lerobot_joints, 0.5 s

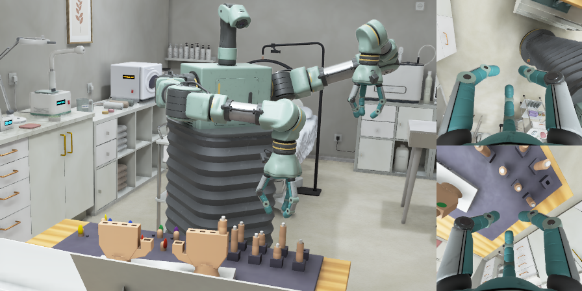R joints 93 22 -95 68 -119 106 132, 610 -145 189, 0 0 -100, 49 87 0, 39, tips 0 -28 147, 23 13 146, -24 14 146. L joints 119 53 -91 109 -115 133 -80, 418 281 388, 0 0 -100, 0 -100 0, 39, tips 0 27 147, 24 -14 147, -24 -14 147. Torso joints 478. Base. Camera 1746 -934 653, -86 46 -22, 46 89 4
{"right_j1.pos": 93.0, "right_j2.pos": 21.8, "right_j3.pos": -95.1, "right_j4.pos": 67.9, "right_j5.pos": -119.3, "right_j6.pos": 105.7, "right_j7.pos": 131.8, "right_grip.pos": 27, "right_thumb_x.pos": 0.0, "right_thumb_y.pos": -27.8, "right_thumb_z.pos": 146.6, "right_index_x.pos": 23.4, "right_index_y.pos": 13.5, "right_index_z.pos": 146.2, "right_middle_x.pos": -24.2, "right_middle_y.pos": 13.5, "right_middle_z.pos": 146.1, "left_j1.pos": 119.4, "left_j2.pos": 53.4, "left_j3.pos": -90.9, "left_j4.pos": 109.1, "left_j5.pos": -114.7, "left_j6.pos": 133.2, "left_j7.pos": -80.3, "left_grip.pos": 28, "left_thumb_x.pos": 0.0, "left_thumb_y.pos": 27.4, "left_thumb_z.pos": 146.8, "left_index_x.pos": 23.9, "left_index_y.pos": -14.0, "left_index_z.pos": 146.6, "left_middle_x.pos": -23.8, "left_middle_y.pos": -14.1, "left_middle_z.pos": 146.6, "t1.pos": 478.4, "forward.pos": 0.0, "left.pos": 0.0, "turn_left.pos": 0.0}

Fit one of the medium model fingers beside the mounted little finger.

{"right_j1.pos": 84.9, "right_j2.pos": 12.6, "right_j3.pos": -93.0, "right_j4.pos": 61.6, "right_j5.pos": -123.7, "right_j6.pos": 100.8, "right_j7.pos": 151.8, "right_grip.pos": 27, "right_thumb_x.pos": 0.0, "right_thumb_y.pos": -27.0, "right_thumb_z.pos": 146.9, "right_index_x.pos": 23.6, "right_index_y.pos": 13.5, "right_index_z.pos": 146.2, "right_middle_x.pos": -23.6, "right_middle_y.pos": 13.1, "right_middle_z.pos": 146.1, "left_j1.pos": 119.4, "left_j2.pos": 53.4, "left_j3.pos": -90.8, "left_j4.pos": 109.1, "left_j5.pos": -114.7, "left_j6.pos": 133.2, "left_j7.pos": -80.2, "left_grip.pos": 28, "left_thumb_x.pos": 0.0, "left_thumb_y.pos": 27.3, "left_thumb_z.pos": 146.9, "left_index_x.pos": 24.1, "left_index_y.pos": -14.3, "left_index_z.pos": 146.7, "left_middle_x.pos": -24.1, "left_middle_y.pos": -14.3, "left_middle_z.pos": 146.7, "t1.pos": 478.4, "forward.pos": 0.1, "left.pos": 0.0, "turn_left.pos": 0.0}
